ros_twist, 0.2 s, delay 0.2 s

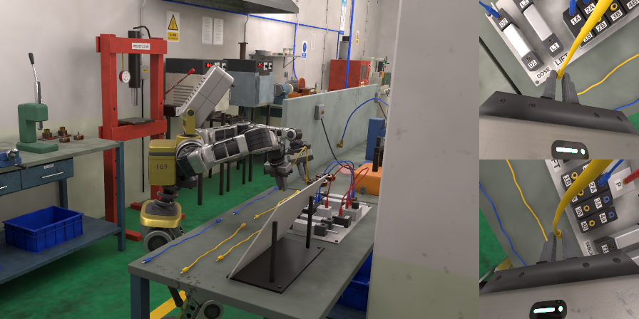R 439 -71 115, 29 22 -93, 68 -73 4, 13. L 580 88 116, 23 -36 -91, -97 -13 -20, 13. Base. Camera 10 -1972 672, 12 97 -22, 99 -12 4

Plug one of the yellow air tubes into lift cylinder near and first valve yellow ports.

right_twist: {linear: {x: 0.168, y: 0.041, z: 0.021}, angular: {x: 0.41, y: -0.38, z: -0.08}}
right_gripper: {position: 0.000}
left_twist: {linear: {x: 0.073, y: -0.079, z: 0.019}, angular: {x: -0.59, y: 0.12, z: 0.35}}
left_gripper: {position: 0.000}
cmd_vel: {linear: {x: 0.000, y: 0.000}, angular: {z: 0.00}}
